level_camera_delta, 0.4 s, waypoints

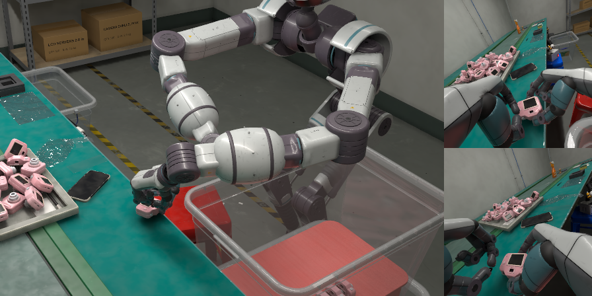R -153 1078 1415, -32 59 -74, -90 6 44, 34, tips 22 20 153, 21 94 155, 8 55 79. L -146 1043 1361, 6 99 16, 93 1 -36, 0, tips 24 -45 134, 27 -68 136, 9 -55 85. Camera 1114, 3 52 85, 100 -5 0

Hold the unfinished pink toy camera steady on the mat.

R500502500500500500485t501511499i501490499m500500499 L495506520500501500500t500498498i500501499m500500500
